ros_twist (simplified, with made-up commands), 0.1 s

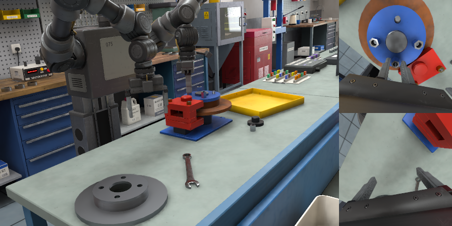R 419 -160 140, 0 -1 -100, 59 80 -1, 110. L 386 114 158, 0 0 -100, 58 -82 0, 28. Base. Camera 1211 -940 459, -64 71 -29, 76 65 -7

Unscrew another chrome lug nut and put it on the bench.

right_twist: {linear: {x: 0.000, y: 0.000, z: 0.000}, angular: {x: 0.00, y: 0.00, z: 0.00}}
right_gripper: {position: 0.110}
left_twist: {linear: {x: -0.001, y: 0.000, z: -0.003}, angular: {x: 0.01, y: 0.01, z: -2.10}}
left_gripper: {position: 0.028}
cmd_vel: {linear: {x: 0.000, y: 0.000}, angular: {z: 0.00}}
